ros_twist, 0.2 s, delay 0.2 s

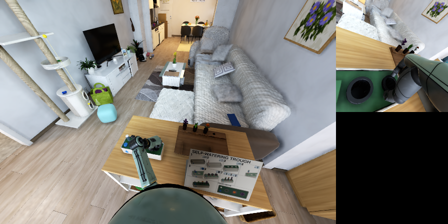R 583 99 101, 2 -3 -100, 64 -76 4, 33, tips 19 20 149, 20 90 150, 8 54 76, -14 52 68. Base. Camera 138 0 930, 71 0 -70, 0 -100 0

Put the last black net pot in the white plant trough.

twist: {linear: {x: 0.000, y: -0.001, z: 0.070}, angular: {x: 0.00, y: 0.00, z: 0.00}}
gripper: {position: 0.035}
thumb: {thumb_x: -0.001, thumb_y: -0.011, thumb_z: 0.001}
index: {index_x: 0.002, index_y: 0.013, index_z: 0.001}
middle: {middle_x: 0.000, middle_y: 0.000, middle_z: 0.000}
ring: {ring_x: 0.000, ring_y: 0.000, ring_z: 0.000}
cmd_vel: {linear: {x: 0.000, y: 0.000}, angular: {z: 0.00}}
